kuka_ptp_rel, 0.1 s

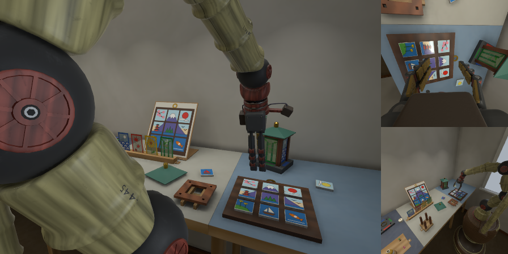R joints 23 -28 45 103 0 41 -106, 463 -178 962, 30 -12 -95, 94 -10 31, 80. Torso joints 65. Base. Camera -169 -130 1210, 93 27 -24, 27 -96 -2

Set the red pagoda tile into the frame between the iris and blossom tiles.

PTP_REL {A1 0.06, A2 0.00, A3 -0.14, A4 -0.04, A5 0.03, A6 0.16, A7 -0.08}
